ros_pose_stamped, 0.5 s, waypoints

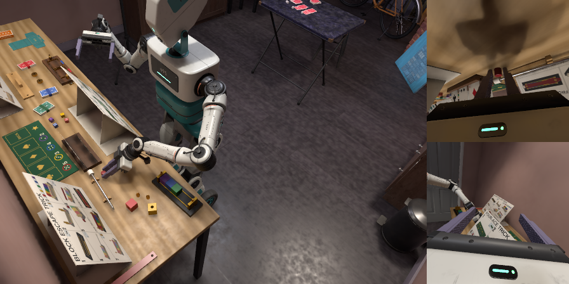R 339 -266 370, 57 82 -7, 82 -56 13, 128. L 545 69 19, 59 -38 -71, 54 84 0, 30. Base. Camera 776 916 1192, -48 -44 -76, -74 67 8
right_pose: {position: {x: 0.3388, y: -0.2663, z: 0.3704}, orientation: {x: -0.626, y: -0.379, z: -0.624, w: 0.275}}
right_gripper: {position: 0.1280}
left_pose: {position: {x: 0.5449, y: 0.0693, z: 0.0191}, orientation: {x: 0.260, y: 0.888, z: -0.107, w: 0.365}}
left_gripper: {position: 0.0299}
base: {forward: 0.0000, left: 0.0000, turn_left: 0.000}

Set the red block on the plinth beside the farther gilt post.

right_pose: {position: {x: 0.3376, y: -0.2669, z: 0.3700}, orientation: {x: -0.626, y: -0.379, z: -0.624, w: 0.275}}
left_pose: {position: {x: 0.5449, y: 0.0694, z: 0.0311}, orientation: {x: 0.255, y: 0.889, z: -0.111, w: 0.364}}
left_gripper: {position: 0.0000}
base: {forward: 0.0001, left: 0.0001, turn_left: 0.000}
